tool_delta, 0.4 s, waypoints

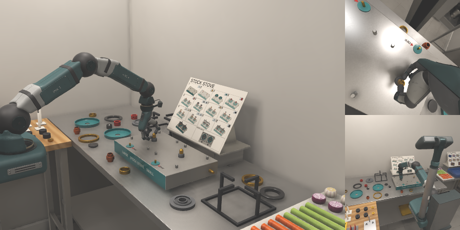R -80 595 1618, 54 80 26, -72 60 -35, 7, tips 18 32 106, 19 65 108, 6 44 64. Base. Camera 695, 0 29 96, 100 -1 0

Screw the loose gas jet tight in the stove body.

R505499501500556576493t501509496i501491496m500500499 B500500500
